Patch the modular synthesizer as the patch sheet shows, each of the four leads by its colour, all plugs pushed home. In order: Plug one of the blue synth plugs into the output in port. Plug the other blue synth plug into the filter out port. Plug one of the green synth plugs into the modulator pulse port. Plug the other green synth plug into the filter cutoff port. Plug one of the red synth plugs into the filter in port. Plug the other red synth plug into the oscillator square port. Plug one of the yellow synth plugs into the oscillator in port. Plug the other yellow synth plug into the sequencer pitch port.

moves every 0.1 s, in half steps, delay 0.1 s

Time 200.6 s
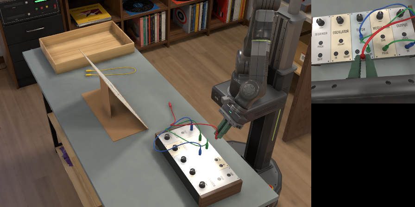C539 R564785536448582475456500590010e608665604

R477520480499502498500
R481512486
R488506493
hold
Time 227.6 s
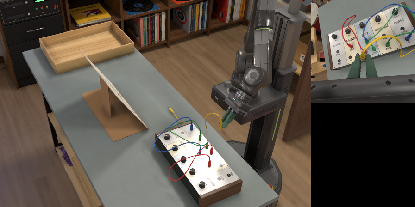C539 R569770535448579467471520594010e612659621

R513598416523476516500
R494590434518486512500
R483558454508494509500
R480528470
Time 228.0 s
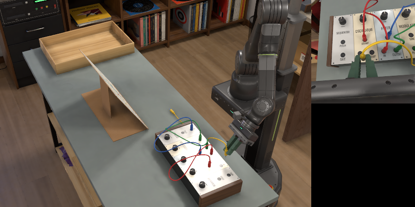C539 R571787519444578471457503590010e612671593

R482514481501500502500
R488508489501500502500
R497504495
hold
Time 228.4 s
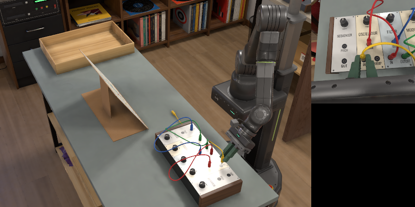C539 R567792514442577472456500590010e610675586

hold
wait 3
R498500504
hold
R498498504
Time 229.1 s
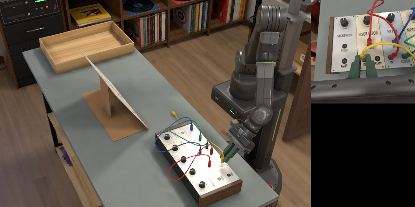C539 R567792514442577472456500590010e610675585

hold
hold
R499504503
R498510501
R498514501
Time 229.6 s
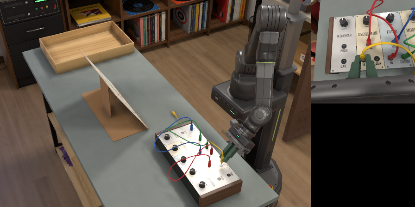C539 R567792514442577472456500590010e610675585

R498514501
R499514503
R499518503
R499522503
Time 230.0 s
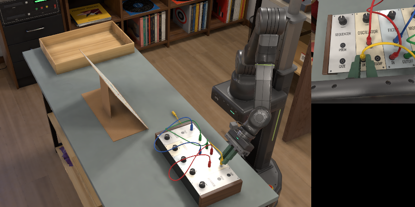C539 R567795514442576471456500590010e609677583

R499522503
R499524503
R499520503
R499520503
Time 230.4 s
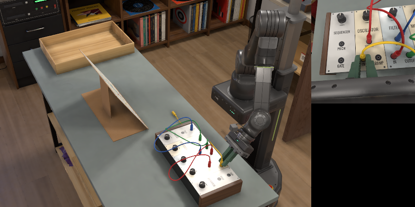C539 R567797514441576471456500590010e608678581

R499518503
R499514503
R499508503
R499502503
